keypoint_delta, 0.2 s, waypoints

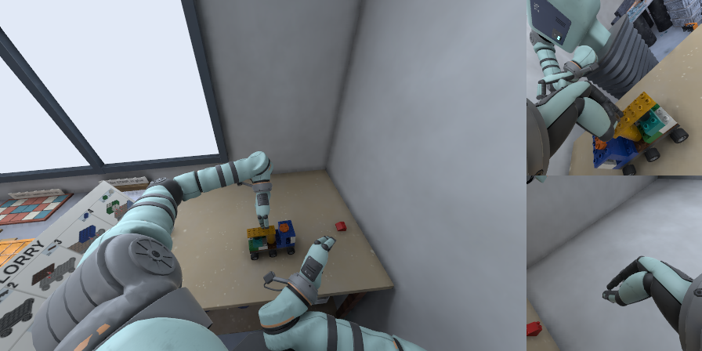R 142 423 239, 63 43 64, 30 -90 31, 0, tips 13 31 105, 14 47 106, 5 36 62. L -28 496 348, 2 99 -14, -14 14 98, 0, tips 17 -37 68, 15 -40 104, 5 -36 63. Base. Head 40 35. Camera 621, -3 63 78, 100 5 0

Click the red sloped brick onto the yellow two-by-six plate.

R500500499500500500500500500t500499500i500500500m500500500 L501494499499500500499501500t501499501i500500500m500500500 B500500500
